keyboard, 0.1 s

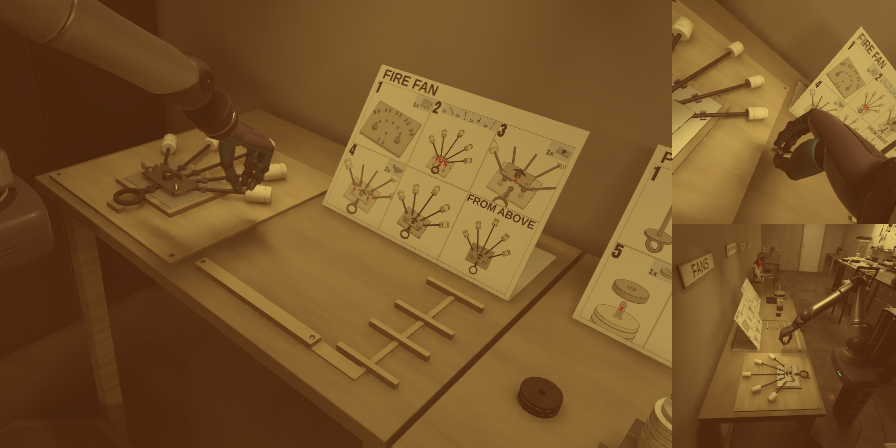R -127 508 940, 0 100 -1, 69 1 72, 8, tips 15 34 124, 24 56 125, 6 57 125, -10 42 56, -22 42 51. Base. Camera 612, 4 53 85, 100 -7 0

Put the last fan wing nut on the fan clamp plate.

> a22 w13 q3 x8 index 0 1 1
